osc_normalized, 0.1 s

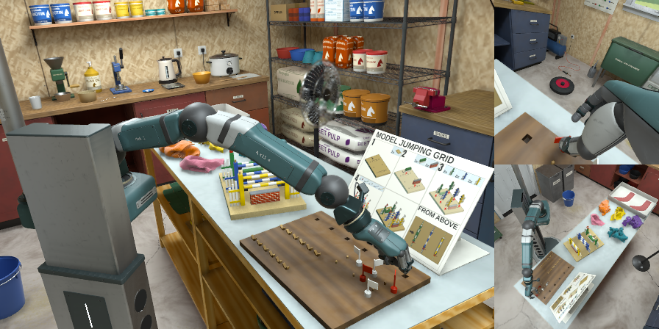R -23 -795 95, 32 -23 -92, -59 -81 0, 17, tips 15 24 124, 15 69 126, 6 44 74. Base. Camera -860 -724 684, 88 29 -37, 28 -96 -7

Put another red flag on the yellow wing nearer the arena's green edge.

[0.008, 0.002, -0.059, -0.001, 0.003, 0.004, 0.63, 0.000, 0.000, 0.000, 0.000, 0.000, 0.000, 0.000, 0.000, 0.000, 0.000, 0.000, 0.000]
